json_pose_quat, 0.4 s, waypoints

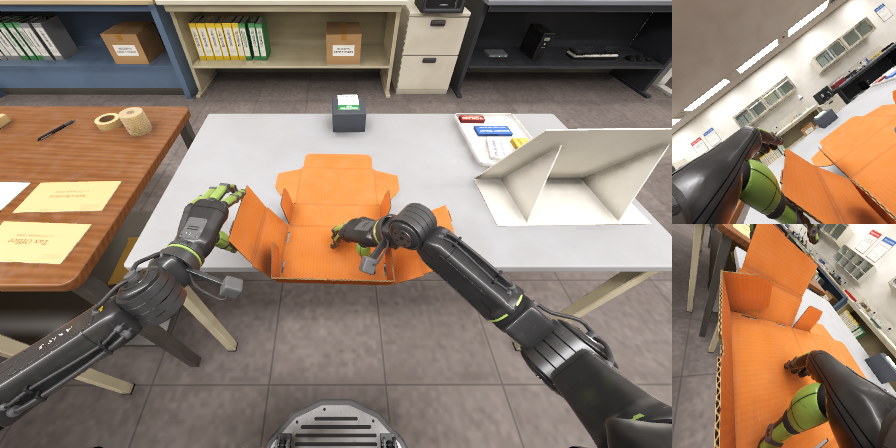R 471 -39 794, 3 2 -100, 65 76 4, 96, tips 15 -10 123, 21 104 125, 4 106 125, -12 107 121, -28 104 102. L 474 208 924, 66 -11 -74, -73 12 -67, 96, tips 15 13 123, 21 -106 124, 4 -106 126, -13 -107 122, -27 -103 103. Base. Head 0 50. Camera 95 2 1364, 64 0 -77, 0 -100 0
{"right": {"position": [0.471, -0.039, 0.794], "rotation": [0.012, 0.348, 0.937, 0.017], "gripper": 0.096, "thumb": [0.015, -0.010, 0.123], "index": [0.021, 0.104, 0.125], "middle": [0.004, 0.106, 0.125], "ring": [-0.012, 0.107, 0.121], "little": [-0.028, 0.104, 0.102]}, "left": {"position": [0.474, 0.208, 0.924], "rotation": [0.231, -0.606, 0.711, -0.274], "gripper": 0.096, "thumb": [0.015, 0.013, 0.123], "index": [0.021, -0.106, 0.124], "middle": [0.004, -0.106, 0.126], "ring": [-0.013, -0.107, 0.122], "little": [-0.027, -0.103, 0.103]}, "base": [0.000, 0.000, 0.000], "head": [0.000, 0.874]}

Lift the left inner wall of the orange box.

{"right": {"position": [0.468, -0.040, 0.781], "rotation": [0.007, 0.346, 0.938, 0.019], "gripper": 0.086, "thumb": [0.018, -0.003, 0.126], "index": [0.021, 0.106, 0.124], "middle": [0.005, 0.104, 0.126]}, "left": {"position": [0.490, 0.140, 0.939], "rotation": [0.156, -0.575, 0.774, -0.213], "thumb": [0.015, 0.010, 0.124], "index": [0.021, -0.105, 0.124], "ring": [-0.012, -0.107, 0.122], "little": [-0.028, -0.105, 0.102]}, "head": [0.002, 0.873]}
